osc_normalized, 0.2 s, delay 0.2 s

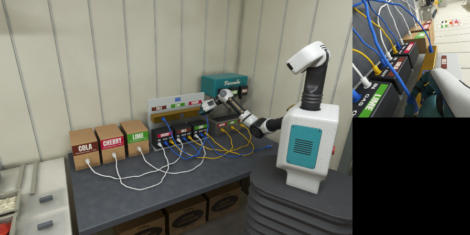R 661 -413 213, 58 -30 -76, 45 89 0, 4, tips 19 33 107, 18 59 108, 7 45 62, -10 43 55, -22 42 50. Base. Camera -40 924 753, 53 -77 -35, -82 -57 0

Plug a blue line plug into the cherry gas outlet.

[-0.005, -0.011, 0.006, 0.000, 0.000, 0.000, 1.00, 0.000, 0.000, 0.000, 0.000, 0.000, 0.000, 0.000, 0.000, 0.000, 0.000, 0.000, 0.000, 0.000, 0.000, 0.000, 0.000, 0.000, 0.000]
